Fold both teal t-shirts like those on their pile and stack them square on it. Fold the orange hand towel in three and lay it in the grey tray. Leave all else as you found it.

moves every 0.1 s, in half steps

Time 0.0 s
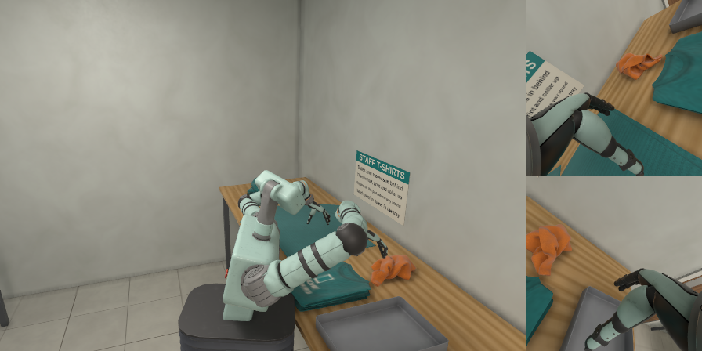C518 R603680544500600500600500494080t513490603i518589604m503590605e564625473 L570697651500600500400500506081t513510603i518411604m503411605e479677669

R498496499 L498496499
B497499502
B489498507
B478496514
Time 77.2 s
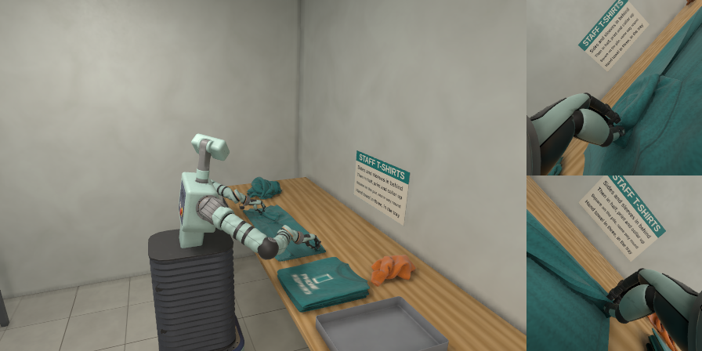C518 R568736657542590513586456527000t514535603i518547605m503548605e506689575 L498734767539592509411540479000t514464603i518452605m503454604e399691799

R501494502494500524500t499494501i500504500m500505500 L503494495497500518500t499507500i499497499m501493501
R501496502492500525500t499493501i500503500m500502500 L501494496497500518500t499508502i500498500m500495502
R501498502492500523500t499487501i500509500m500508500 L501494496497500518500t499514501i500491500m500490501
R502498501492500523500t500493501i500504500m500502500 L501494496497500518500t499508502i500495501m500496501
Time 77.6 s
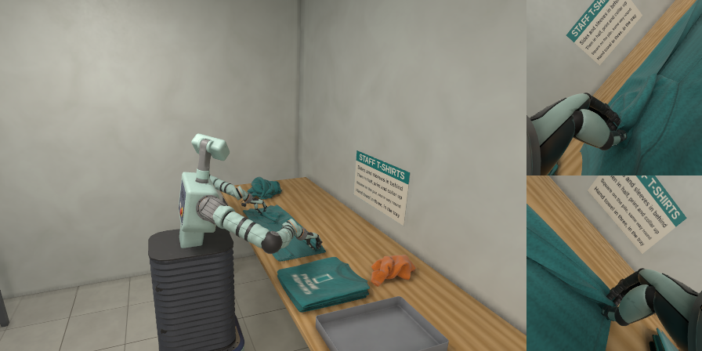C518 R568736657525597508592474529010t513528604i518551605m503552605e509684578 L499733766527596506406527478010t513471604i518449605m503448605e404687801

R501498502492500525500t500492500i500507500m500506500 L501494496497500518500t500509500i500492500m500493500
R501498502492500525500t500498500i500502500m500502500 L503494495495500518500t500502500i500498500m500498500e531482506
R501496502492500525500t500493500i500507500m500507500 L503492495495500518500t500506500i500494500m500494500
R501498502494500522500t500489500i500511500m500511500 L501494496497500518500t500510500i500490500m500490500
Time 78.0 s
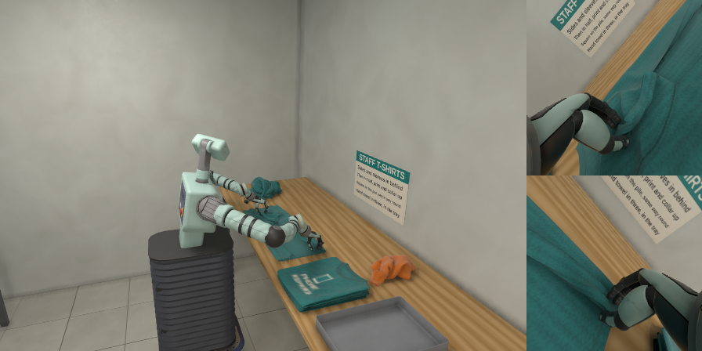C518 R568736657506600502595494530023t513522604i518557605m503557605e513679582 L499733765513599503404513477023t513478604i518442605m503443605e410683802

R499500502495500514500m500511500 L503502497496500516500t500511500i500490500m500490500
R496502499i500507500 L501512498497500513500
R486502494 L493512496497500513500
R475500490e497494490 L481510493497500513500
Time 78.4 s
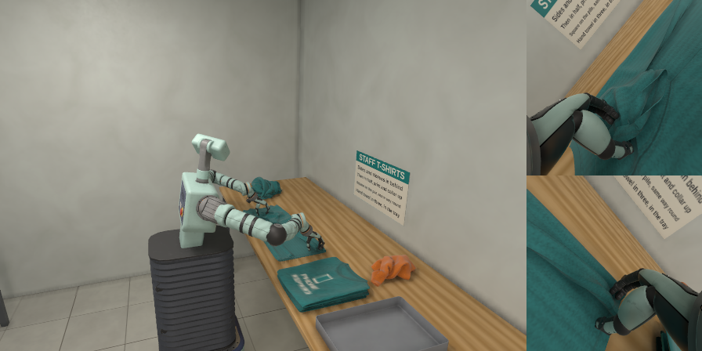C518 R567737657500600500595500530043t513512604i518567605m503568605e513678583 L499735764501600500403502477043t513489604i518433605m503433605e414683802

R468498488t500499500 L472504489498500509500
R463498487 L465500487497500505500
R461498488 L461498488
R461498488 L459498488499500502500
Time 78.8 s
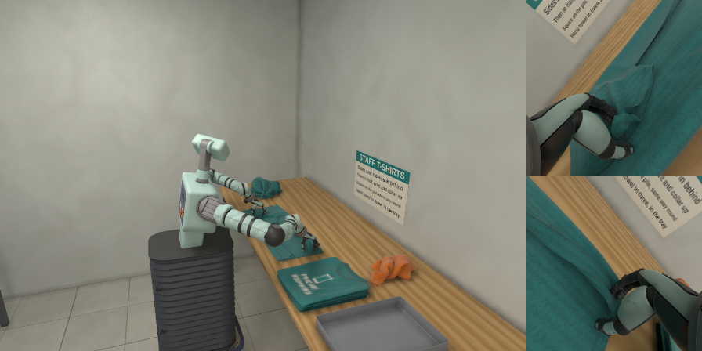C518 R559738655500600500595500530044t513511604i518568605m503568605e511677579 L491736762497600499403497477044t513489604i518433605m503433605e411681803

R461498488 L461498488
R461498488 L463498487501500502500
R466488489 L475490490501504502500
R470478490 L488480495501508502500
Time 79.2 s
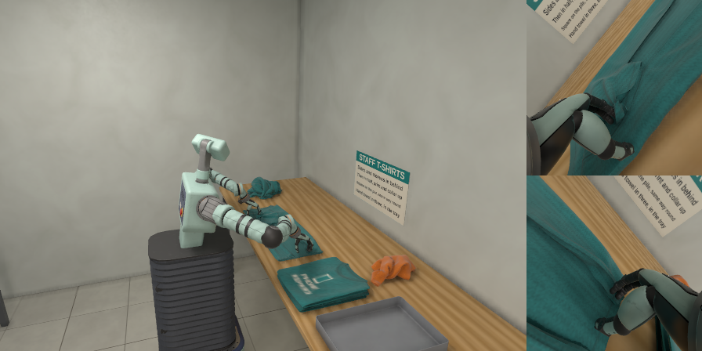C518 R551737652500600500595500530044t513511604i518568605m503568605e509676574 L484736759496600499403496478044t513489604i518432605m503433605e407678803

R479470491 L497472497501512502500
R488462495 L501464496500516500500
R495458495 L501462498500516500500
R495458497 L504462499500516500500
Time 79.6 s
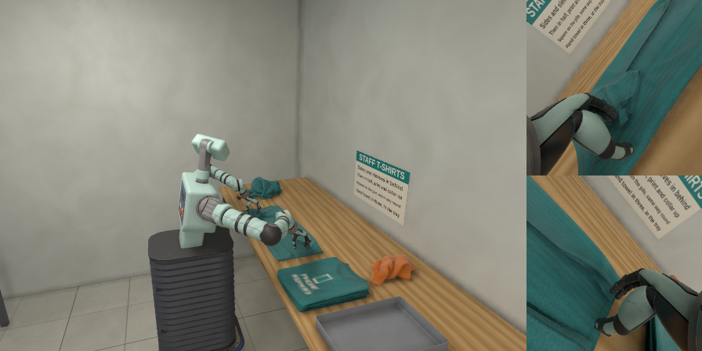C518 R548729651500600500595500530044t513511604i518568605m503568605e508672572 L484729759495600500401495488044t513489604i518432605m503433605e407671804

R495468497 L504470499500514500500
R498478499 L501480498500508500500
L499488498
hold
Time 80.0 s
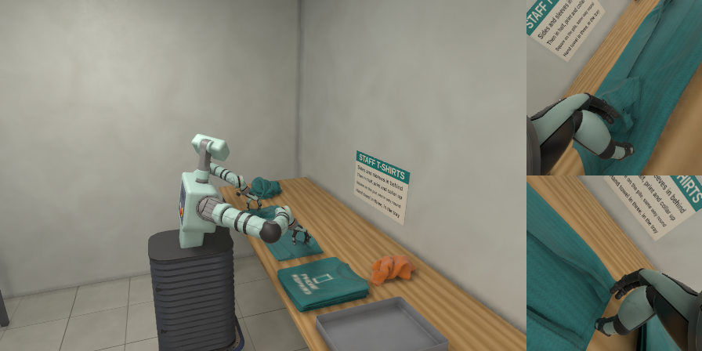C518 R548725651500600500595500530044t513511604i518568605m503568605e508669571 L485725759495600500400495495044t513489604i518432605m503433605e406667804

hold
hold
B500499500
B501490500
R499496498 L499496498500502500500 B504476500
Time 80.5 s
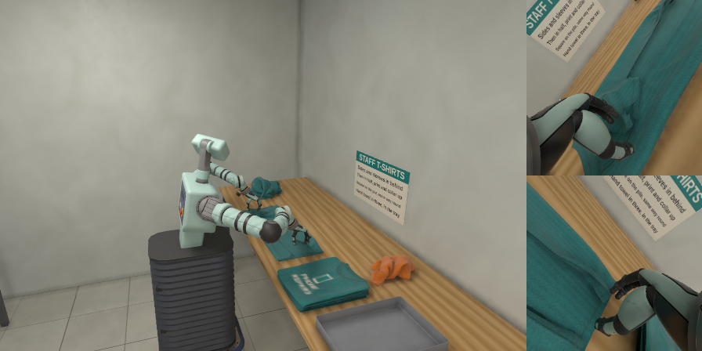C518 R548724650500600499595500530044t513511604i518568605m503568605e509669570 L485725758495600499400495495044t513489604i518432605m503433605e407667802

B506463500
B507457500
B507461500
B505473500
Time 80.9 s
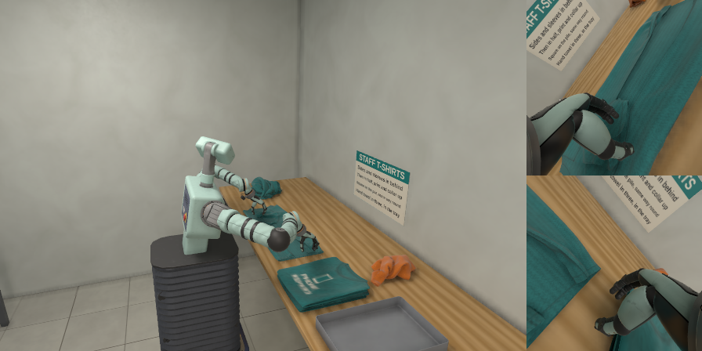C518 R556725634500600500595500530044t513511604i518568605m503568605e516669554 L493724743495600500400495496044t513489604i518432605m503433605e415667787

B502488500
hold
hold
hold
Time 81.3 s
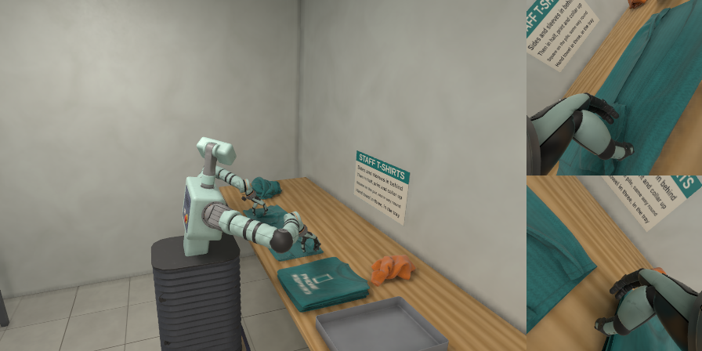C518 R558724632500600500595500530044t513511604i518568605m503568605e518669552 L495725740495600500400495496044t513489604i518432605m503433605e416666784

hold
hold
hold
hold
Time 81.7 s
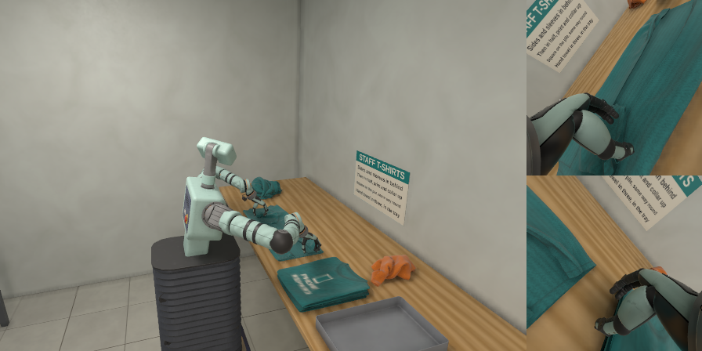C518 R558725631500600500595500530044t513511604i518568605m503568605e518669552 L495724739495600500400495496044t513489604i518432605m503433605e416667784

Ri500499500 L498496501t500499500
R488494503500492500500m500499500 L513494494500502500500
R478492504500484500500t500501500i500498500m500498500 L531490485499504498500
R469490507500474500500t500505500i500497500m500499500 L549484476499506496500t500499500i500501500m500501500
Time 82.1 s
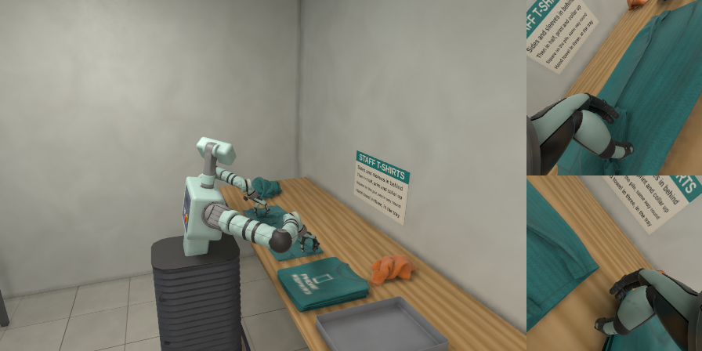C518 R556724632500600500593500536043t513511604i518567605m503567605e517668551 L498724738495600500400495497043t513488604i518432605m503433605e420670784

R461490509500468500500t500502500i500498500m500498500 L564480468501508496500t500498500i500502500m500502500
R457490510500466500500t500504500i500497500 L570478462501508496500t500494500i500503500
R455488510500464500500t501509499i500494499m500496499 L572480459499508496500t500498500i500502500m500502500
R455488510501466502500t500501500i500499500m501500500 L573482455499508496500t500496500i500503500m500502500
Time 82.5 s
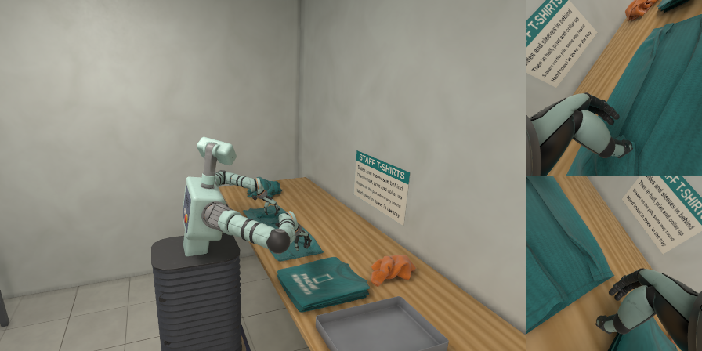C518 R547722634501600499581500559035t513516604i518563605m503565605e515666548 L514720730498600500400498503038t513485605i518435605m503434605e437680781

R457490510501468502500t500505500i500496500m500498500 L572484451501508496500t501491498i500506499m500504499
R459492509500470500500t500496501i500502501 L569486448501510496500t500498500i500501500m500501500
R463494508500474500500t500498500i500501500 L566488444499510496500t500501500i500500501
R465494510501480502500 L563492441499508496500t499505501i500498501m500500501
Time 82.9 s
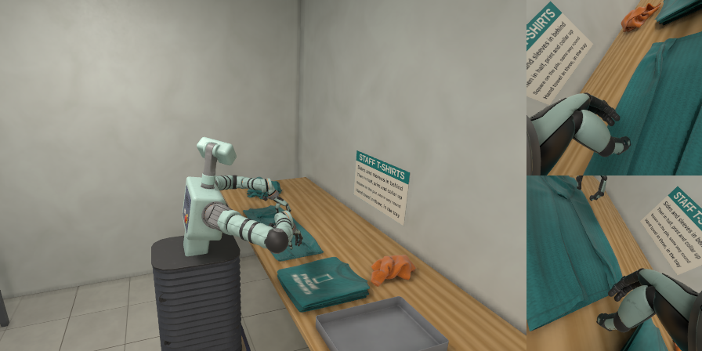C518 R538721636501600499565500576033t513517605i518562606m503563605e513665546 L530717719499600500401499511032t513481604i518437605m503437605e455685774

R467496509501482502500 L560496438499508498500t500503500m500501500
R471498508500486500500 L557496435499510498500m500501500
R472500506500488500500m500501500 L554498431499510498500i500501500
R474500505502488501500m500499500 L551502430499510498500
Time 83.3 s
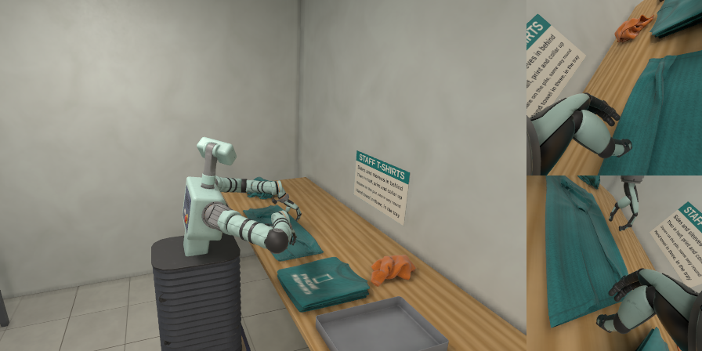C518 R532721638500600499556500583034t513516604i518563605m503563605e513665546 L544717704499600500402499518034t513484604i518437606m503437605e471687762

R477500506501490502500m500501500 L549504428499510498500
R479502506500492500500t500504500i500497500m500499500 L547504429499508498500
R479504506500492500500t500501500i500499500 L547506429499508496500
R479504506500492500500t500504500i500497500m500498500 L544508428499508496500t500499501m500501500
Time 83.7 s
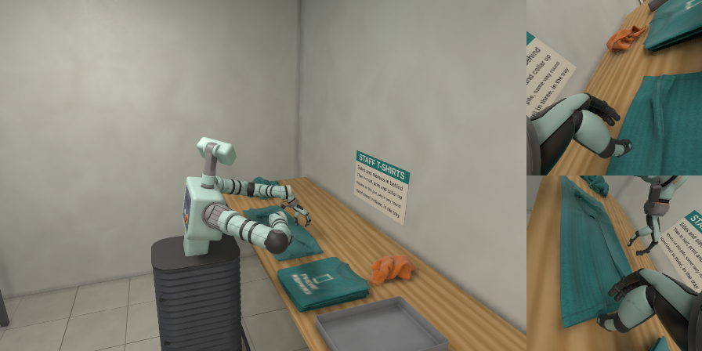C518 R527722639500600500550500586032t513518604i518561605m503563605e513666546 L555719688499600500403499525034t513484604i518438606m503437605e483688747

R481504505500494500500t500499500i500501500 L542510426499508498500
R483506505500496500500 L542510426499506498500t500499500
R485510506500496500500 L540514427499504498500
R485516506 L536524428
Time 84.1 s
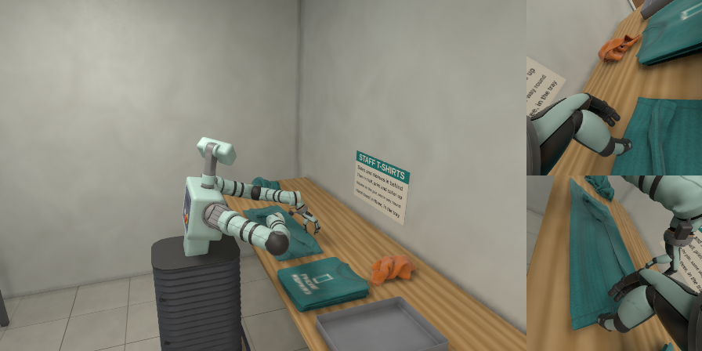C518 R524724640500600500547500588032t513517604i518562605m503562605e514668547 L565722671499600500405499530033t513483605i518438606m504438605e491687730

R487524506 L533532431
R491540507 L524548446
R493552506 L515562463
R495546504 L506556484
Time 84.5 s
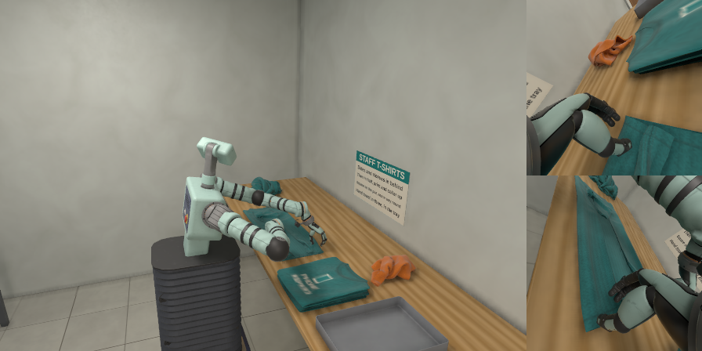C518 R522734641500600500546500589032t513517604i518562605m503562605e514676548 L571733658499600501405499530033t513483604i518438606m504438605e493689714

R496534501 L499538498
R496516501 L497518503
R496502501 L497504503
hold
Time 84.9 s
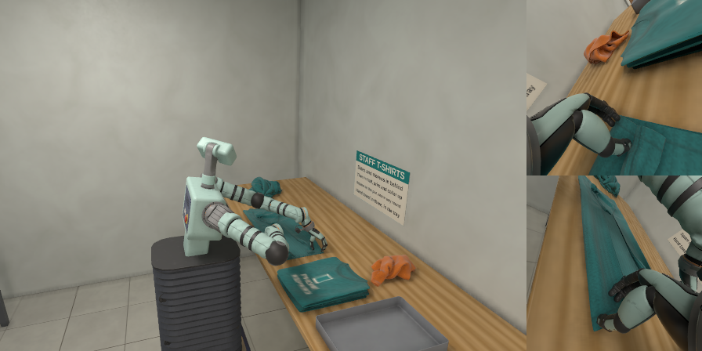C518 R522738641500600500546500589032t513517604i518562605m503562605e513679548 L572738658500600500405500530033t513483604i518438606m504438605e492691712

Li500500499
hold
Li500500499
R499498502 L497498503
R499498504
hold
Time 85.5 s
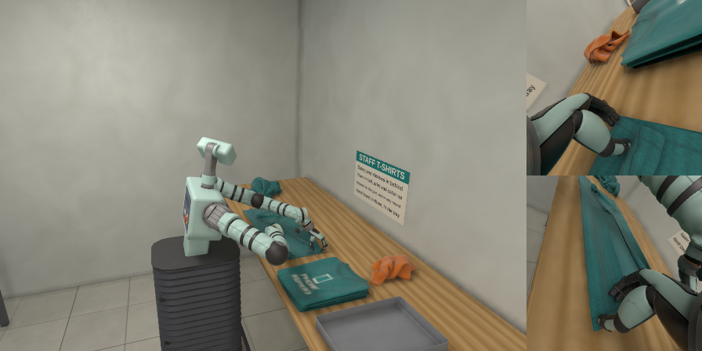C518 R522739642500600500546500589032t513517604i518562605m503561605e513680548 L572739658500600500405500530032t513483604i518438605m504438605e492691713

Li500500501
hold
L497496503i500501501
L497498503t499501500
R498500501
L498502501
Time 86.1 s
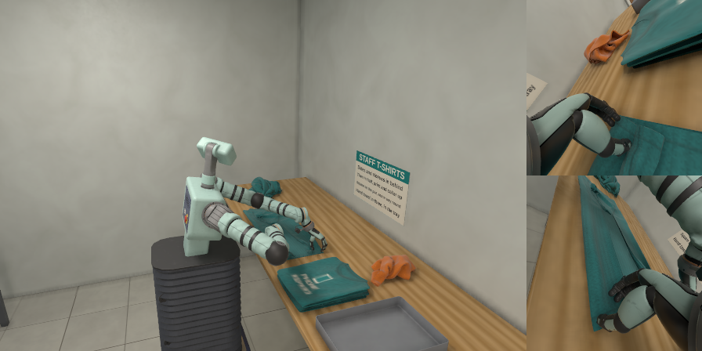C518 R522739642500600500546500589032t513517604i518562605m503561605e513680548 L572739658500600500405500530032t513483604i518438606m504438605e492691713

R498500501
Ri499500501m500501501
R499502502 L497502503
Rt500503500i500498500m501500500 Lt500498500i500503499m500501500
Rt501511498i500493498m500496499 L495502504t501490498i500508498m500504499
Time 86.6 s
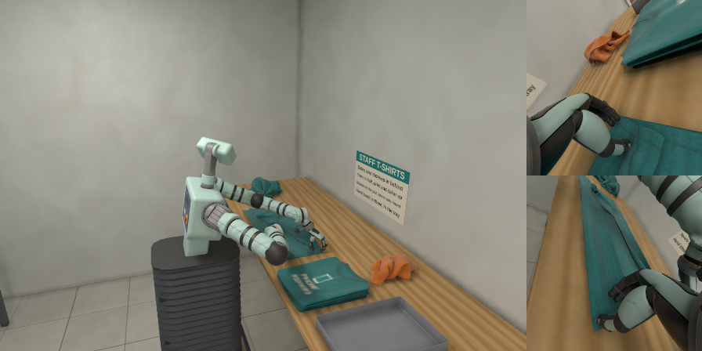C518 R522739642500600500546500589031t513517604i517561606m503561605e513680548 L572739658500600500405500530032t513483604i518439606m504438605e492691713

R501502504t501519496i500488497m500494499 Lt501483496i500513497m500506498
Rt501519495i500487497m500493499 L495502504t502481495i499513497m500507498
R499500502t501514496i500490498m500494499 L494502502t501485496i499510498m500506499
R499500502t501509497i500493498m500495499 L494500502t501490497i500507498m500505499
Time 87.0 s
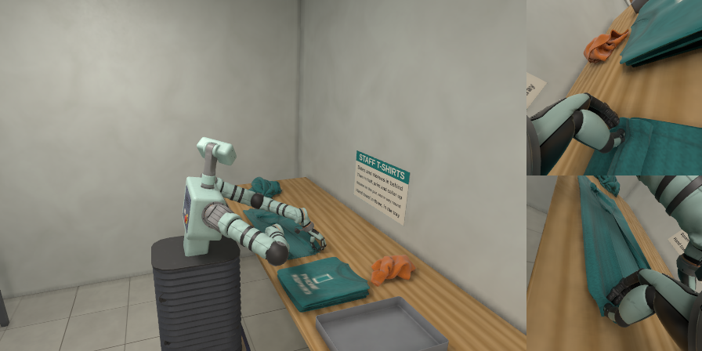C518 R522739642500600500546500589004t514535600i518550603m503554604e514680549 L571740658500600500405500530005t514466600i517452603m504445603e492692713

R499500504t501506498i500494498m500495499 Li500506498m500504499
R499500504t501506498i499494498 L493500504t501493498i500507498m500504499
R499500504t501507498i499493498m500496500 Lm500504500
R499502504 L494500502t500492498i500508498m500504500
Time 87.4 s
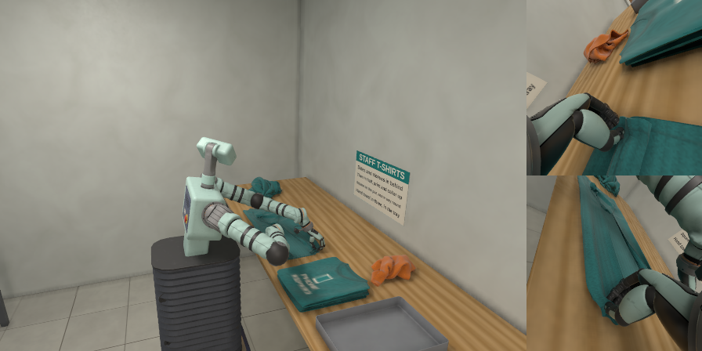C518 R523739643500600500546500589000t514537600i517549603m503550603e514681550 L570739658500600500405500530002t514465601i517452603m504449603e492692714

R499502504t501508498i500492498m500497500 L494502502t500491497m500504499
Rt501509497i500492498m500497500 L495502504t500490497i500510497m500504499
R499502504i500491497m500497499 L495502504m500505499
R501502504t501510496m500496499 Lt500490496
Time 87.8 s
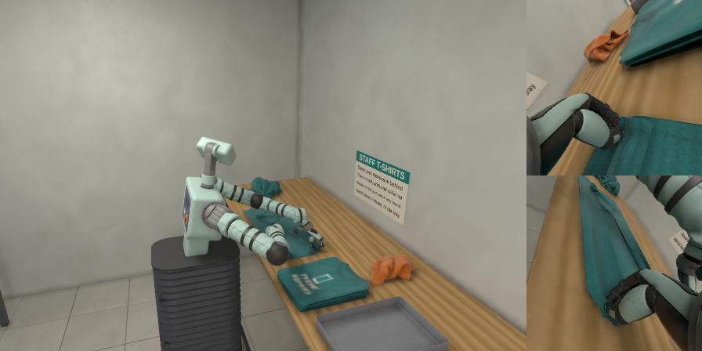C518 R523739643500600500546500589000t514536601i517548604m503548604e514681550 L570739658500600500405500530001t515465602i518452604m503451604e492693715

R501502504t501511496i500491497 L494502502t500489495i499511496m500505498
R499502504 L492502502t500488495
R499502504i499490497
Rt501512495m501497499 Li499512496m501505498
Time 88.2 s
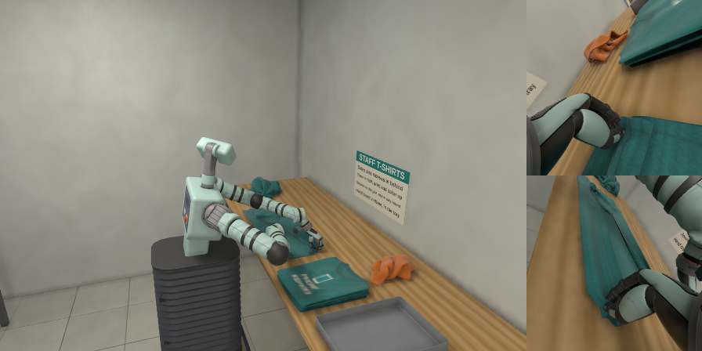C518 R523739644500600500546500589000t514536602i518547604m503547603e515681551 L569739658500600500405500530001t515465602i518453604m503451604e491693715

Ri499490496m501496499 L497502503500500500500
Rt501513495
Lt500487494m500505498
Ri499490496 Li498512495
Ri499489496 Lt500486494
hold
hold
Rt501514494m500496498 Lm500505498
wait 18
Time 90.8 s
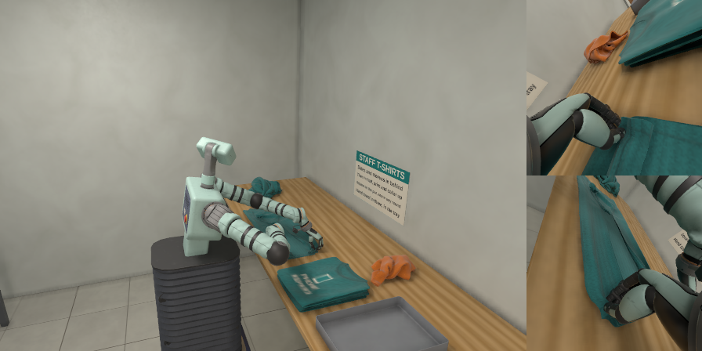C518 R523739644500600500546500589000t513536602i517547605m504546604e515681551 L569739658500600499405500530000t515466602i518453605m503453604e491693716

R497488505 L498488509
R492470510 L500472515
R488450518i500488495 L500450521
R482436524500498500500 L495434526
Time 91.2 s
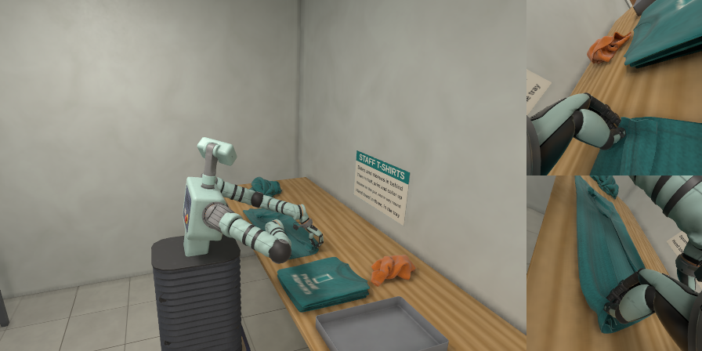C518 R522733646500600500547500589000t513536602i517548605m504546604e517678552 L569734661500600500405500530000t515466602i518453605m503453604e492691719

R479434531 L491432534
R481436536 L490436540
R481440543 L489440542
R481442545 L488442545
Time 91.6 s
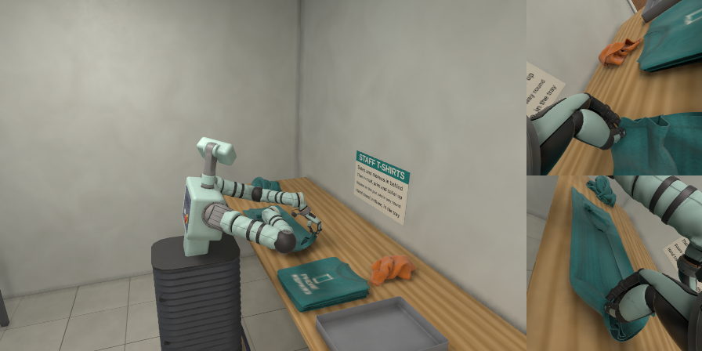C518 R518720654500600500546500589000t513536602i518548605m504546604e523672560 L568720669500600500405500530000t515466602i518453605m503454604e492686727

R481442545 L486442547
R481442545 L484442548
R482442547 L484440546
R482444547 L484442546
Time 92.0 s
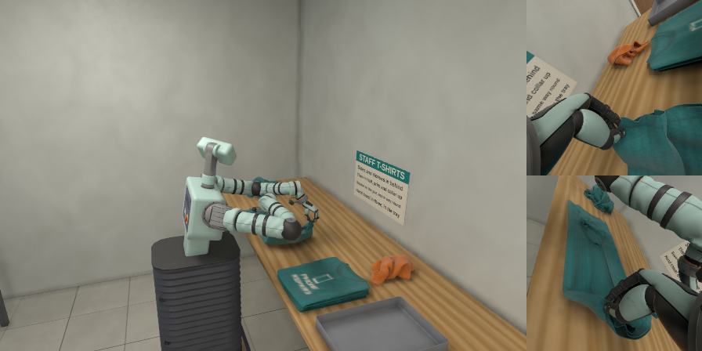C518 R515707664500600500546500589000t513536602i518548605m504546604e529665573 L565707679500600500405501530000t515466602i518453605m503454604e490681737

R481444545 L484442546
R483442544 L485442544
R482442547 L484442546
R482444547 L484446546
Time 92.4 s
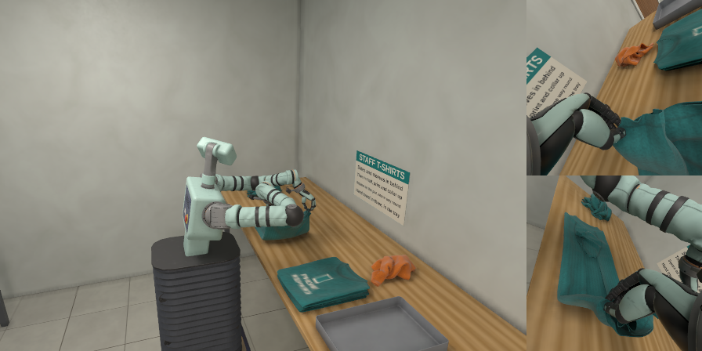C518 R511695674500600500546500589000t513536602i518548605m504546604e531655585 L562695690500600500405500530000t515466602i518453605m503454604e488675745

R482446547 L484444546
R483448544 L484446546
R487458535 L487460537
R490472524 L491474521
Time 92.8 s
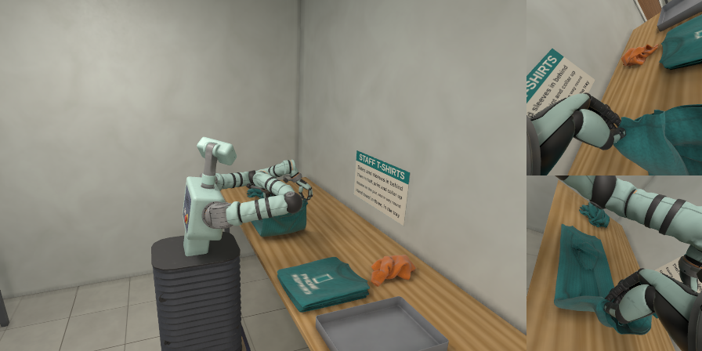C518 R508684683500600499546501589000t513536602i518548605m504546604e531646596 L559685700500600500405500530000t515466602i518453605m503454604e485670751

R494486510 L496484507
L498492501
hold
hold
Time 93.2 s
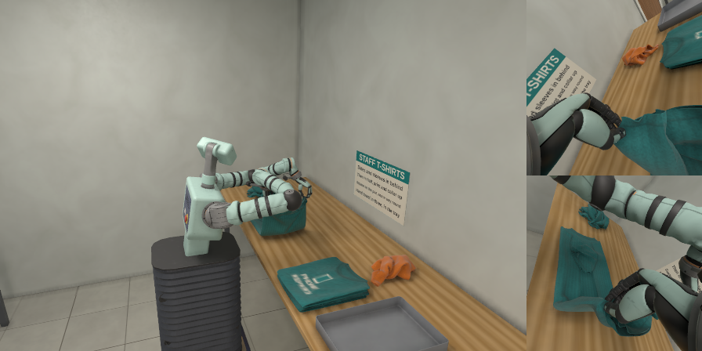C518 R508683685500600500546500589000t513536602i518548605m504546604e531645598 L558683701500600500405500530000t515466602i518453605m503454604e484668752

hold
hold
L497498497
R499498496
L497496497
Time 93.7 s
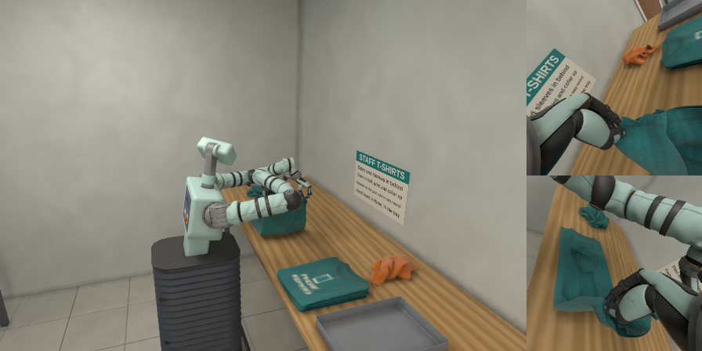C518 R508683685500600500546500589000t513536602i518548605m504546604e531645597 L558683701500600500405500530000t515466602i518453605m503454604e484668752

hold
hold
hold
hold
R491492505 L500494508
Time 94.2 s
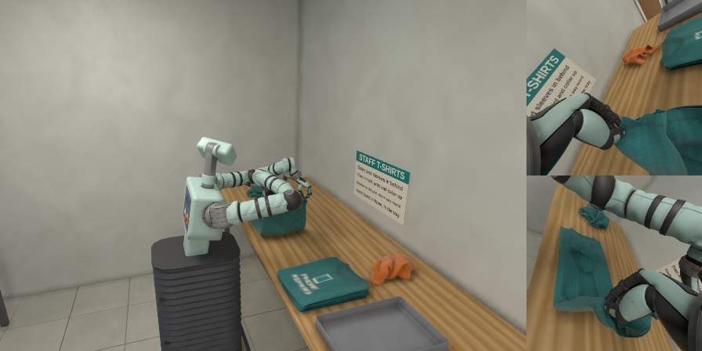C518 R507683685500600500546500589000t513536602i518548605m504546604e531645597 L558683701500600500405500530000t515466602i518453605m503454604e484668752

R483488513 L501488518
R475484523 L502484529502502499500
R471482529 L502480539
R469480529 L503480543
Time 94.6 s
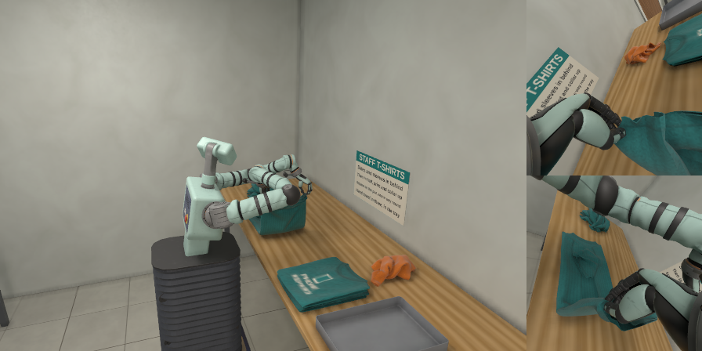C518 R502680690500600500546500589000t513536602i518548605m504546604e529641604 L559680708500600500405500531000t515466602i518453605m503454604e483667754

R469480529500502500500 L504480538
R475484521 L502484531
R485488513 L501488518
R493494504 L500492506
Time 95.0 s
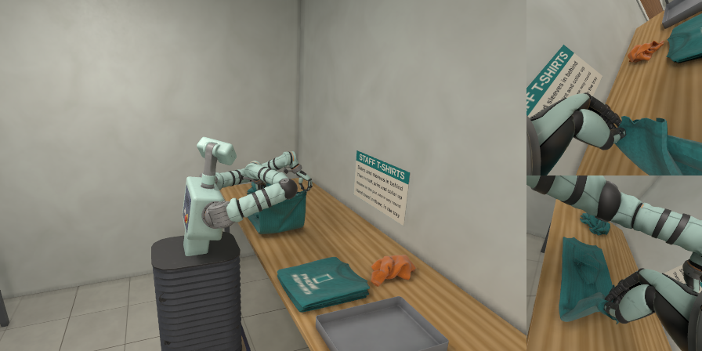C518 R498677695500600499547501588000t513536602i518548605m504546604e527637611 L560677714500600500405500531000t515466602i518453605m503454604e482665756

R496496499
hold
hold
hold
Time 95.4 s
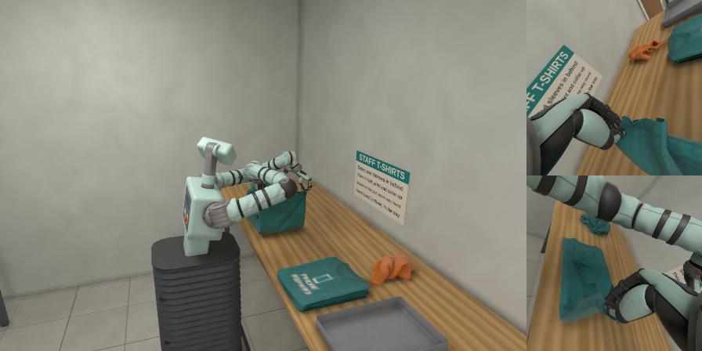C518 R498677695500600500547500589000t513536602i518548605m504546604e527636611 L560677714500600500405500531000t515466602i518453605m503454604e482665756

hold
B500502500
B500511500
B500525500
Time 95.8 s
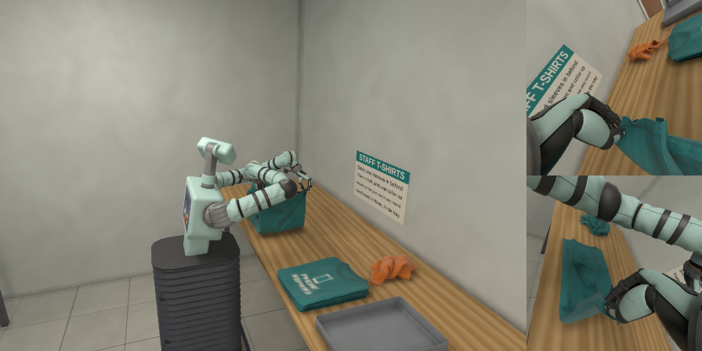C518 R497677696500600500547500589000t513536602i518548605m504546604e526636613 L560677716500600501405499531000t515466602i518453605m503454604e481665758

L494498510 B499538500
B499548500
B499555500
B499559500
